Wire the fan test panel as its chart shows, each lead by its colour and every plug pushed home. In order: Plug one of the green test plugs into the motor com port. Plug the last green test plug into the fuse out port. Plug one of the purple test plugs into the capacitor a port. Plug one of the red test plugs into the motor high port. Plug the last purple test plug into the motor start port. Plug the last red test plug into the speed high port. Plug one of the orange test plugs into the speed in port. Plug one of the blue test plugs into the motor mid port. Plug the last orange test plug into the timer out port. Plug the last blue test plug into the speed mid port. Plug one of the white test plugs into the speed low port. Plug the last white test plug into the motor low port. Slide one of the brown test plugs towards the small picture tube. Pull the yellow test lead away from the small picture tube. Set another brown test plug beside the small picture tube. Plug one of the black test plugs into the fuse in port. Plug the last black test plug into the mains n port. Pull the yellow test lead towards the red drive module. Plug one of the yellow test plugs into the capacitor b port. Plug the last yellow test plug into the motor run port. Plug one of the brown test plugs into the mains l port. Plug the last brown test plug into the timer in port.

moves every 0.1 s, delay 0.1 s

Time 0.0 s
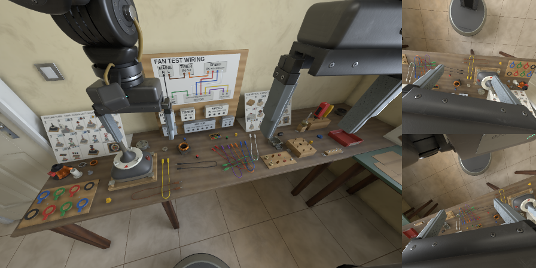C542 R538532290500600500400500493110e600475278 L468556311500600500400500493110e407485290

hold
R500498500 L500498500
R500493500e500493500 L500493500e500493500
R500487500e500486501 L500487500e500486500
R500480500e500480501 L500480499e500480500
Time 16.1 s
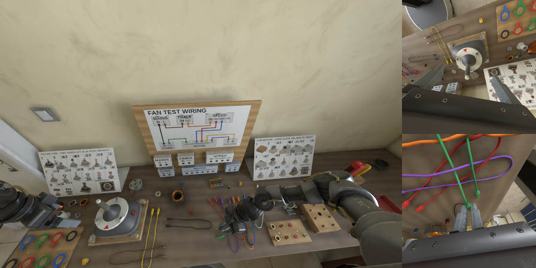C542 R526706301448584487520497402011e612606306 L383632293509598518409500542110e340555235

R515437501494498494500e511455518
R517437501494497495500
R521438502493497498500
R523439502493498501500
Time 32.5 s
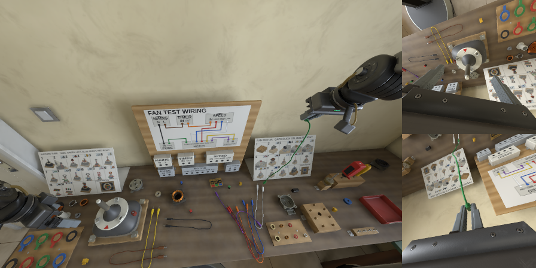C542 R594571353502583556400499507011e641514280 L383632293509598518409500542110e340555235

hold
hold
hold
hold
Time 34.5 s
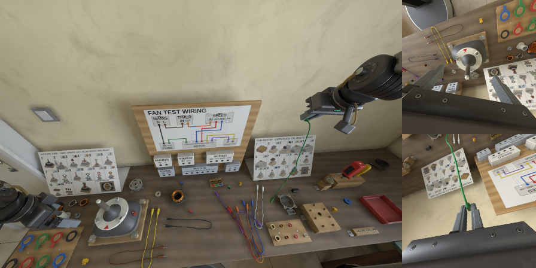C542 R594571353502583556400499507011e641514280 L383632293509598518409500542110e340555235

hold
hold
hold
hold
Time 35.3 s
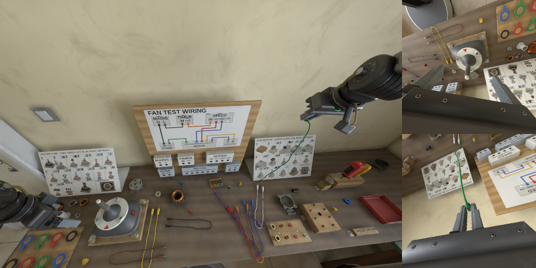C542 R594571353502583556400499507011e641514280 L383632293509598518409500542110e340555235

hold
hold
hold
hold
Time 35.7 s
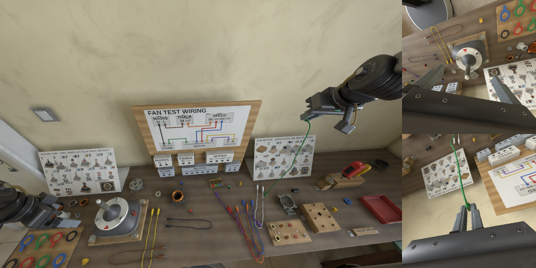C542 R594571353502583556400499507011e641514280 L383632293509598518409500542110e340555235

hold
hold
hold
hold
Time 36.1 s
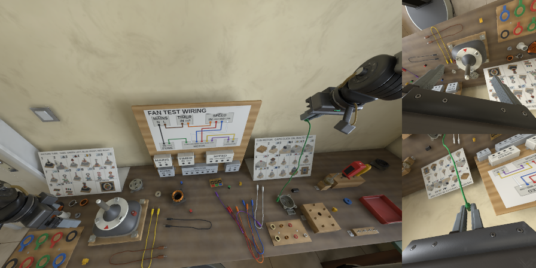C542 R594571353502583556400499507011e641514280 L383632293509598518409500542110e340555235

hold
hold
hold
hold
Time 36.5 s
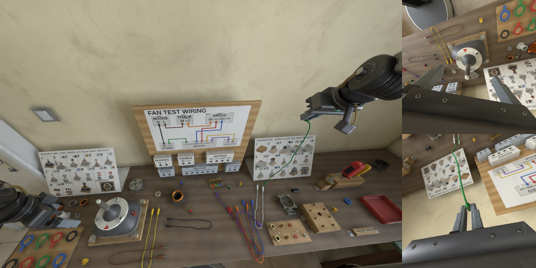C542 R594571353502583556400499507011e641514280 L383632293509598518409500542110e340555235

hold
hold
hold
hold
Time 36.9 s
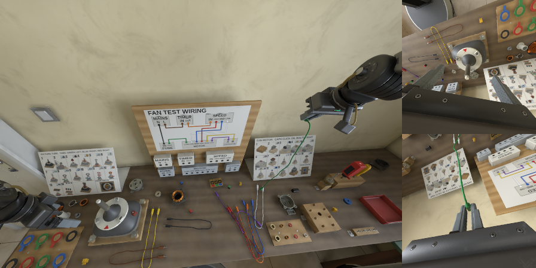C542 R594571353502583556400499507011e641514280 L383632293509598518409500542110e340555235

hold
hold
hold
hold
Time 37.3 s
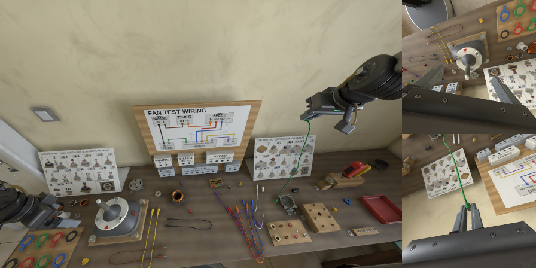C542 R594571353502583556400499507011e641514280 L383632293509598518409500542110e340555235

hold
hold
hold
hold
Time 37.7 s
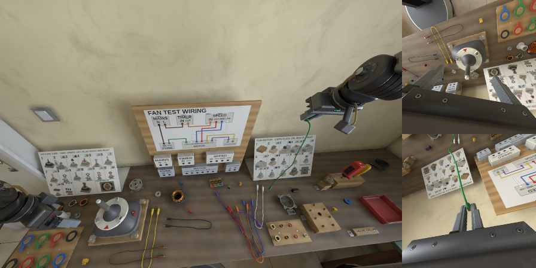C542 R594571353502583556400499507011e641514280 L383632293509598518409500542110e340555235

hold
hold
hold
hold
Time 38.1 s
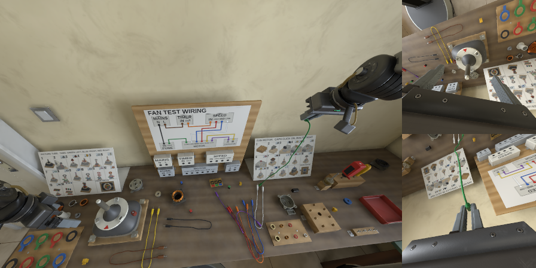C542 R594571353502583556400499507011e641514280 L383632293509598518409500542110e340555235

hold
hold
hold
hold
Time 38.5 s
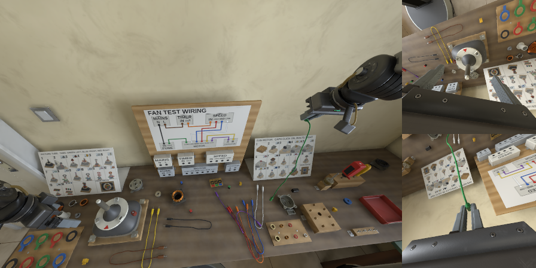C542 R594571353502583556400499507011e641514280 L383632293509598518409500542110e340555235

hold
hold
hold
hold
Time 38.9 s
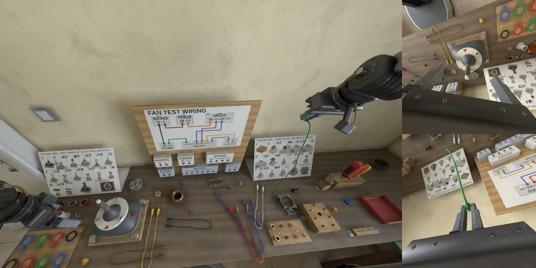C542 R594571353502583556400499507011e641514280 L383632293509598518409500542110e340555235

hold
hold
hold
hold
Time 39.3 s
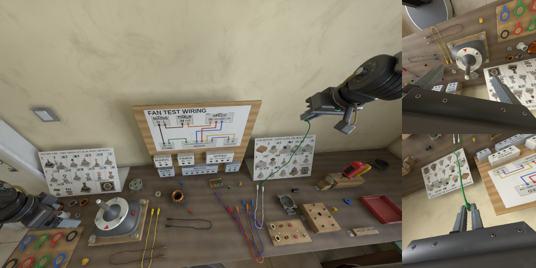C542 R594571353502583556400499507011e641514280 L383632293509598518409500542110e340555235

hold
hold
hold
hold
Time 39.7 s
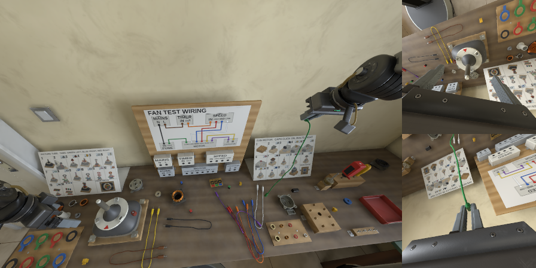C542 R594571353502583556400499507011e641514280 L383632293509598518409500542110e340555235

hold
hold
hold
hold
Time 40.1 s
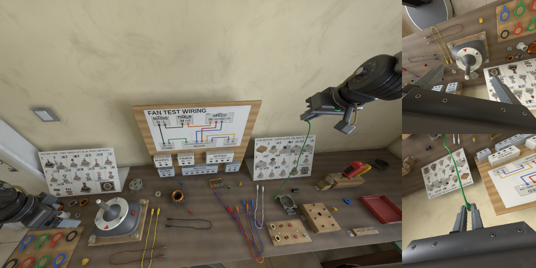C542 R594571353502583556400499507011e641514280 L383632293509598518409500542110e340555235

hold
hold
hold
hold
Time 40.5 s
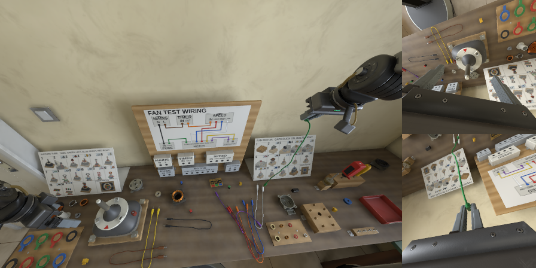C542 R594571353502583556400499507011e641514280 L383632293509598518409500542110e340555235

hold
hold
hold
hold
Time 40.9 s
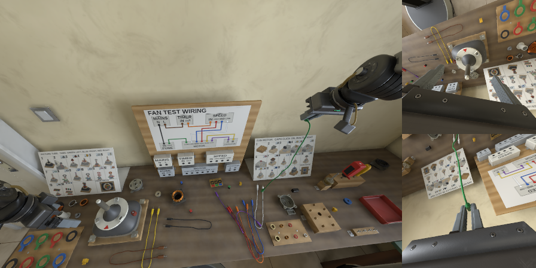C542 R594571353502583556400499507011e641514280 L383632293509598518409500542110e340555235

hold
hold
hold
hold
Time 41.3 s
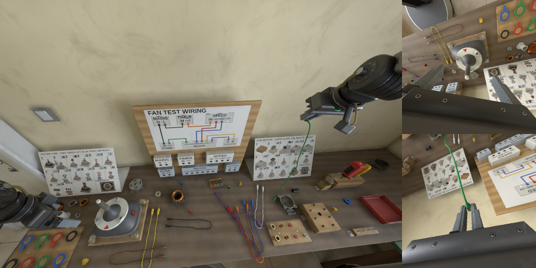C542 R594571353502583556400499507011e641514280 L383632293509598518409500542110e340555235

hold
hold
hold
hold
